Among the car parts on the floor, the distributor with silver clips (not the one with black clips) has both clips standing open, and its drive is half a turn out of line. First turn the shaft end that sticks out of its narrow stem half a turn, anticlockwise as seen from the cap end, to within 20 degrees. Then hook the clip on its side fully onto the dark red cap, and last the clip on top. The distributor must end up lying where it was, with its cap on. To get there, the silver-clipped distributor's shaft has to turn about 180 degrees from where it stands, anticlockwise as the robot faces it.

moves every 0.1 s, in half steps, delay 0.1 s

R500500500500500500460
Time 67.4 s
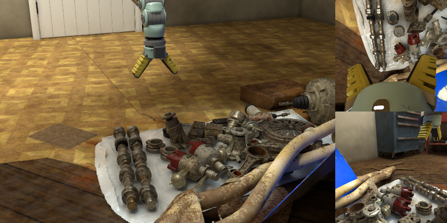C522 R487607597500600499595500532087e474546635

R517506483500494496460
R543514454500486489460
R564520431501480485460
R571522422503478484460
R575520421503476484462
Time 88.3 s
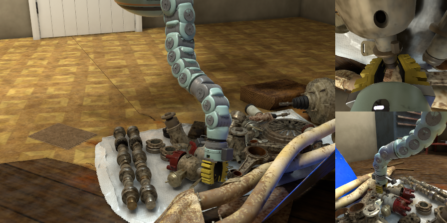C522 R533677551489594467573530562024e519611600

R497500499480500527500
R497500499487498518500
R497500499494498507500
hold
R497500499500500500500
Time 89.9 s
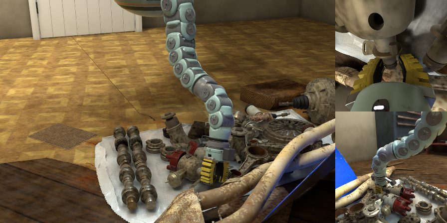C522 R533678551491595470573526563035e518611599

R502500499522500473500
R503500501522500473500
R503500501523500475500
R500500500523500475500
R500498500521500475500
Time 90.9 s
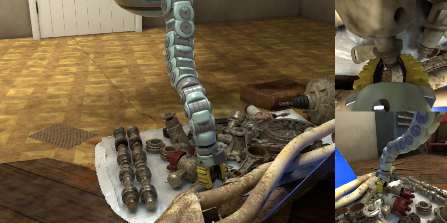C522 R533678551521598495575487565035e511608589

R499498498500500500500
hold
hold
hold
hold
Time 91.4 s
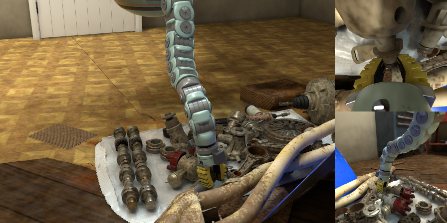C522 R533677551521598495575487565025e511608589

hold
R501502502498502501500
R501502502493500509500
R501502502484500519500
R501502502479500525490
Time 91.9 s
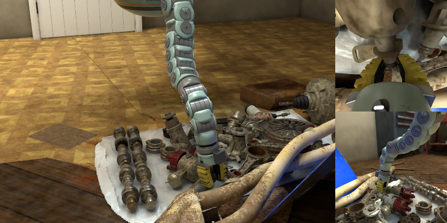C522 R533677550515598490576495565024e512609591

R500502500477500525500
R498502501477500525500
R498502501477500525500
R498502501477500525500
R498502501478500527500
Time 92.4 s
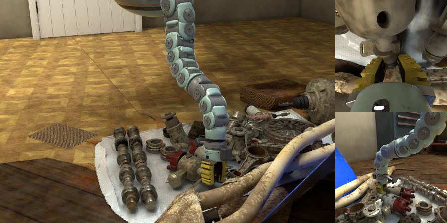C522 R533677551495596473574522563024e516611597

R497500499477500525500
R497500499479500525500
R497500499485500516504
hold
hold
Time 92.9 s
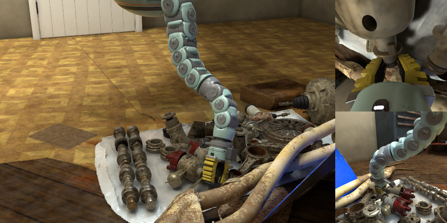C522 R533677551477588458568545558024e523612602

hold
hold
hold
R498500501501498502512
hold
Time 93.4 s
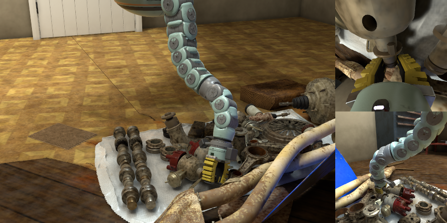C522 R533677551477588458568545558030e523612602

R500500500500500500500
hold
R503494503
R506480511
R508462516503500497500
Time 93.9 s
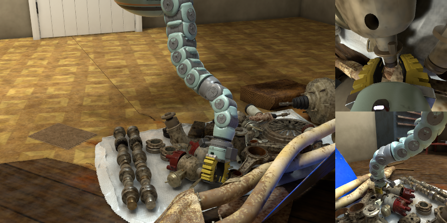C522 R533676551477588458568545558034e522612603

R511444517507500491500
R491436510514502491540
R457436495521504494540
R430446483523506500540
R420466485519506506540
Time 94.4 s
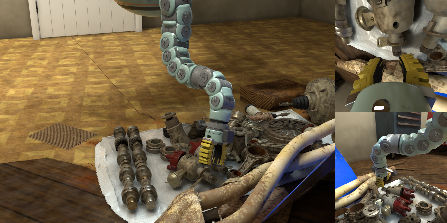C522 R527661553481594470572534561034e513608602

R421484493512506508540
R427492499510504509540
R429494503507504508537
R431498504505502502500
R433502504504500499500
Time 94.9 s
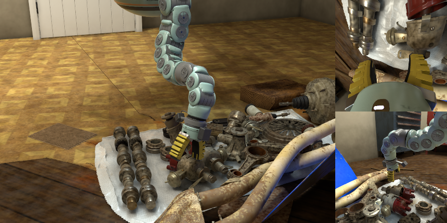C522 R509658552475594478572533561074e502606600

R433506504503500497500
R446506505
R470502505
hold
R504500499
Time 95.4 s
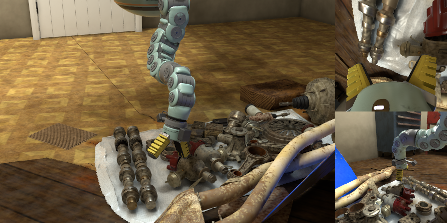C522 R497659553476595480572531562087e495605602

hold
hold
hold
R500500500502500499500
R502500499
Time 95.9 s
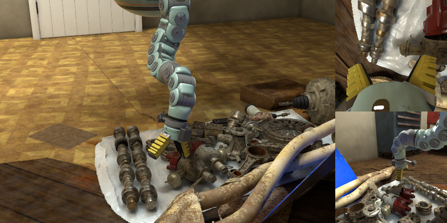C522 R498659553476595480572531562087e495605601

hold
hold
hold
R462512512497500503500
R424526520494498507500
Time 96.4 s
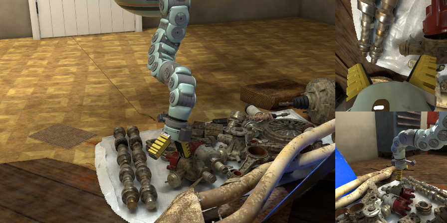C522 R496660553476595480572531562087e494605602

R409542519490496512500
R419552507487496516500
R451562495488496513500
R481566488492498507500
R504556488
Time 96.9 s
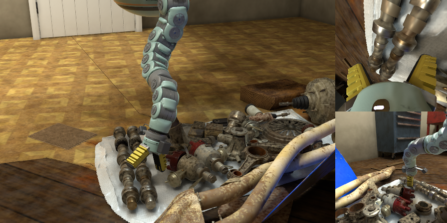C522 R480674554468590472567543561087e489610606

R512540491
R511522500
R514508508
R508502516500502500500
R503500520501504497500
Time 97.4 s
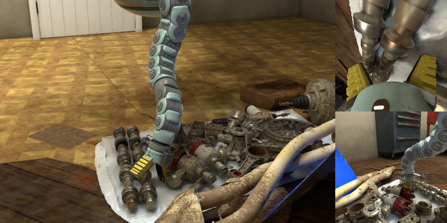C522 R483679554467590471567544560086e493612605

R506500521503506497500
R508496522
R513496523500504500500
R513496523500506500500
R513496519
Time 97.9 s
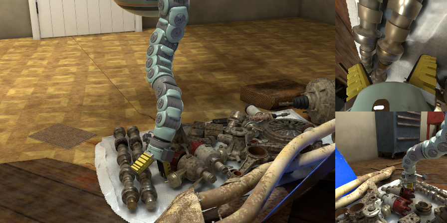C522 R484678560467591473570542558087e492613610

R509498514
R503500509
hold
hold
hold
hold
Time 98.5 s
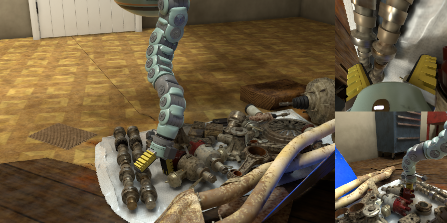C522 R485678562467591474570542557087e492613612

hold
hold
hold
R501502502
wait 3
R489482493
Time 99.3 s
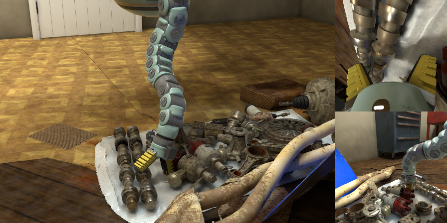C522 R485678562467591474570542557087e492613612

R481464490501500497480
R480448499510500488500e457468493
R491446516517500477500e451462499
R513450542516498473500
R536460563511498472500
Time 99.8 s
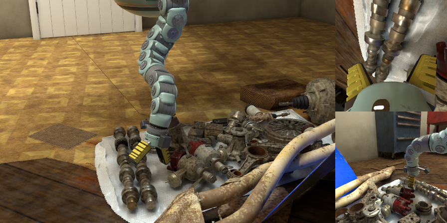C522 R483666565479596481575528560083e483606613

R552466577507498474500
R553472580507496474500
R550490571504494475500
R542510561504494477500
R539520554502494478500
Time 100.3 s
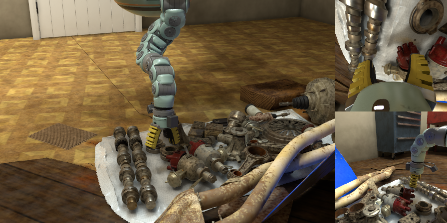C522 R495662583500599485576510564068e481604629

R538520552501494478500
R526514535501494487500
R510506515
hold
hold
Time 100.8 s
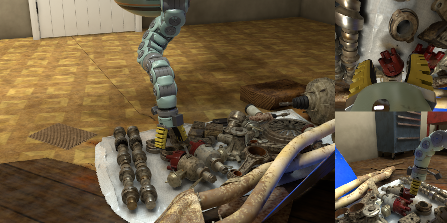C522 R500665591510599486574502567068e482604636

hold
R500500500
R499506498501494502495
R499516492500484506500
R496524482501476508500
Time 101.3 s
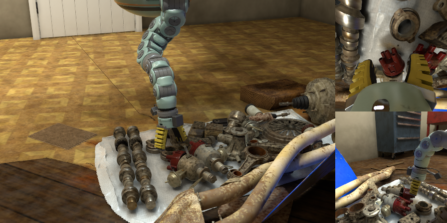C522 R500666589509599487571503570068e481605634

R495526481502474510500
R494526483501478508500
R498528490
R500528496
R502522499
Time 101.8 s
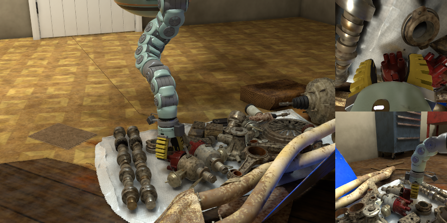C522 R499674586506599489560506580064e481607628

R502512499
R500506500
R498502501501500502500
R498500501
R500500500500500500480
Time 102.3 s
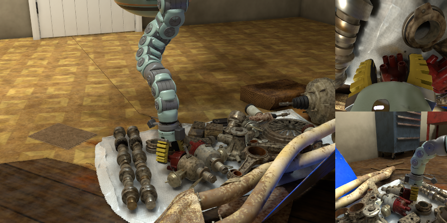C522 R499675586505599489560506580064e482608627

R500500500
hold
hold
hold
hold
R500500500
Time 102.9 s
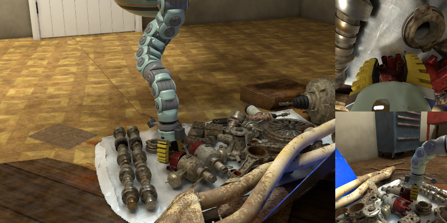C522 R499675586505599489560506580050e482608628

hold
R502500499503504501500
R504498500508510499491
R504496500512516498500
R504494500515518499500
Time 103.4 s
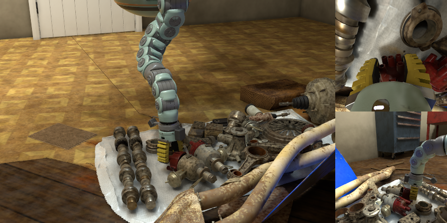C522 R500675586505600493565502576050e483609626

R504494499515518499500
R504494500514516497500
R503496501513516495500
R503498503514518497500
R504498500513514500500
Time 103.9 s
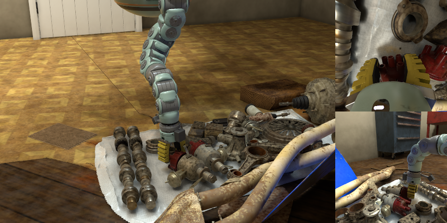C522 R501674586508600505575491565049e485610622

R505498496510508503500
R504500494506502504500
R504500494504500505500
R504498492503500503500
R503498490503500503500
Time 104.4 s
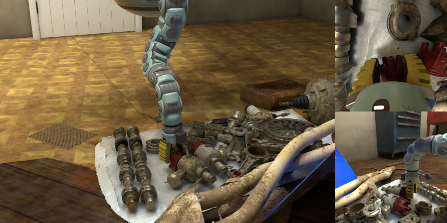C522 R502673586504599511577490563049e488610617

R503498490503502501500
hold
hold
hold
R500500494500500500512
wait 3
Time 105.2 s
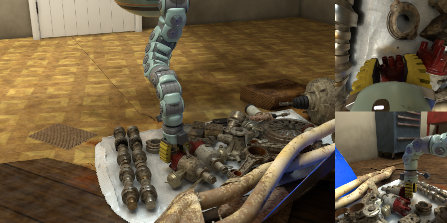C522 R503673585503599513577489562049e488610616

hold
hold
hold
hold
R497484503497500497500
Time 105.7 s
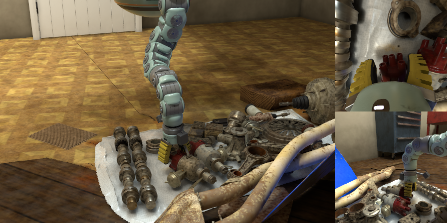C522 R503673584504599513578489562063e488610616

R493452503492500495500
R496428495487500499460
R504422483484500508460
R518434457485500512460e498470471
R526452422490500508500e494466421
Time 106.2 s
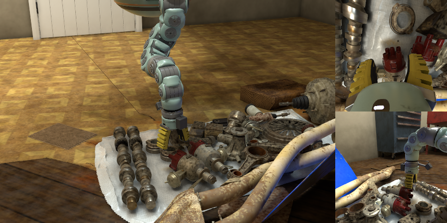C522 R503658582501600502578498563060e486604618

R533474406497500503460e503470399
R539492415500500500460e523484413
R535508446500500500460e529498446
R523520481500500500463
R508522505
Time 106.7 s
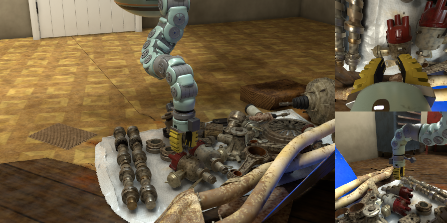C522 R511656564500600501578500563019e490601600

R498514511
hold
hold
hold
hold
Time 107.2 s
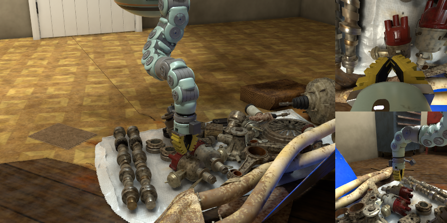C522 R511658566500600501578500563000e490601600

hold
hold
hold
R499500498
hold
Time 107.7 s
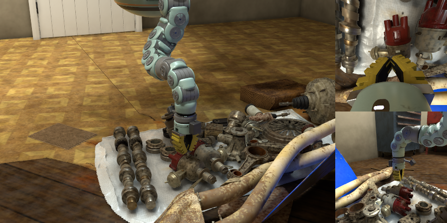C522 R511658566500600501578500563000e490601600

hold
R501500497
hold
hold
hold
R492506514
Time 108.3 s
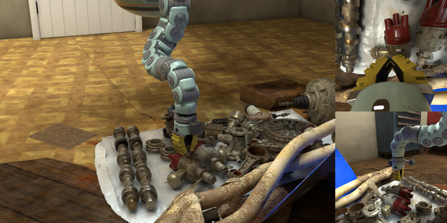C522 R511658565500600501578500563000e490601600

R482512526
R478516532
R480518527
R487516518
R492516512
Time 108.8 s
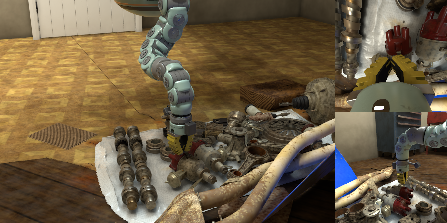C522 R507661571500600501578500563000e487602605

R496514506
R497514503
R497514503
R497514503
hold
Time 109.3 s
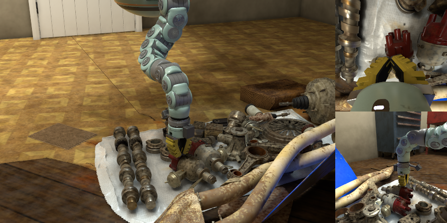C522 R507664572500600501578499563000e486604607

R497510503498500501500
hold
hold
hold
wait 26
R500484504498500501530
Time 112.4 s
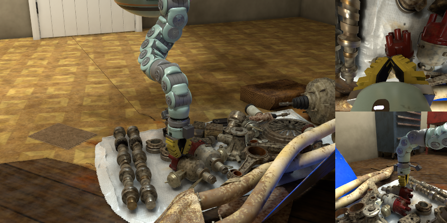C522 R506664572500600501578499563000e486604607

R499460503498500501540
R499438496498500501540
R500430487500500500540e487464481
R502426482501500502540e483454470
R503426480500500500540e480448465
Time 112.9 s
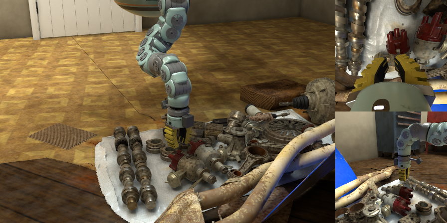C522 R506652571500600500578500563024e483597605

R502426482502500499540e480444463
R501432485502500499540e482446464
R501456491501500502540e489462476
Re497484491
R501498502
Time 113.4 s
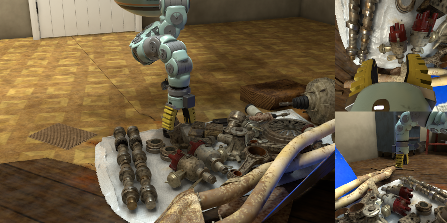C522 R506636567500600499578501563067e480586598

hold
hold
hold
hold
R498500501
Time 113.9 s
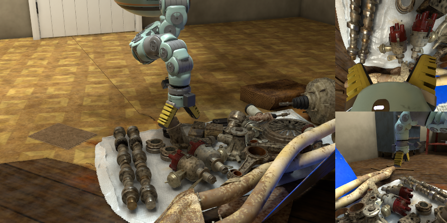C522 R506637568500600500578500563086e480587598

hold
hold
hold
hold
hold
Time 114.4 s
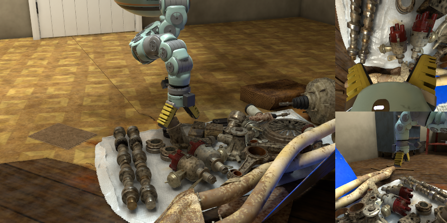C522 R506637568500600500578500563086e480586599

hold
hold
hold
hold
